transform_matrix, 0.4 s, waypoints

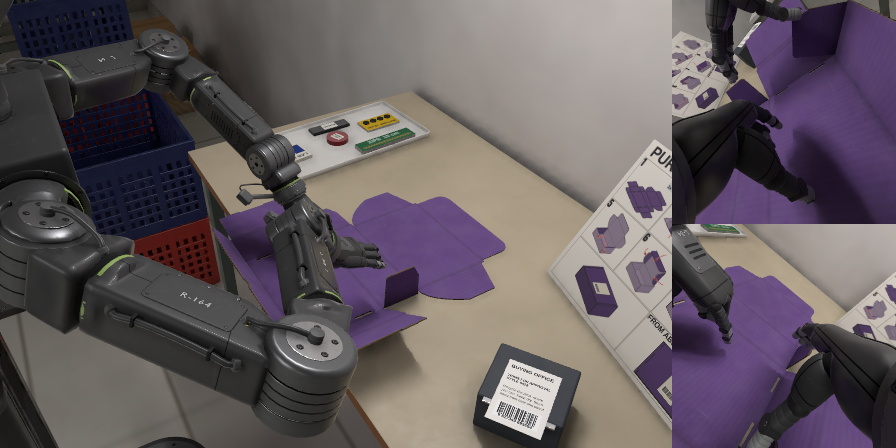R 474 -113 93, -2 17 -99, 99 15 0, 81, tips 13 -29 92, 17 106 93, 3 107 94, -11 108 90, -25 103 73. L 482 22 39, 1 -2 -100, -33 94 -2, 56, tips 13 7 104, 13 -85 105, 5 -37 63, -9 -34 56, -18 -33 51. Base. Camera 126 -819 802, 35 72 -60, 89 -46 -3
right matrix: -0.146 0.989 -0.025 0.474 0.975 0.148 0.168 -0.113 0.170 0.000 -0.985 0.093; gripper: 0.081; thumb: 0.013 -0.029 0.092; index: 0.017 0.106 0.093; middle: 0.003 0.107 0.094; ring: -0.011 0.108 0.090; little: -0.025 0.103 0.073
left matrix: -0.943 -0.333 0.009 0.482 -0.333 0.943 -0.017 0.022 -0.003 -0.019 -1.000 0.039; gripper: 0.056; thumb: 0.013 0.007 0.104; index: 0.013 -0.085 0.105; middle: 0.005 -0.037 0.063; ring: -0.009 -0.034 0.056; little: -0.018 -0.033 0.051
base: 0.000 0.000 0.000

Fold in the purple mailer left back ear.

right matrix: -0.442 0.897 -0.030 0.480 0.888 0.442 0.126 -0.107 0.126 0.029 -0.992 0.095; gripper: 0.080; thumb: 0.013 -0.019 0.099; index: 0.017 0.093 0.102; middle: 0.003 0.095 0.102; ring: -0.011 0.095 0.100; little: -0.024 0.091 0.083
left matrix: -0.943 -0.334 0.008 0.518 -0.334 0.942 -0.019 0.070 -0.001 -0.021 -1.000 0.039; gripper: 0.030; thumb: 0.013 -0.009 0.091; index: 0.013 -0.068 0.091; middle: 0.005 -0.036 0.063; little: -0.017 -0.033 0.050
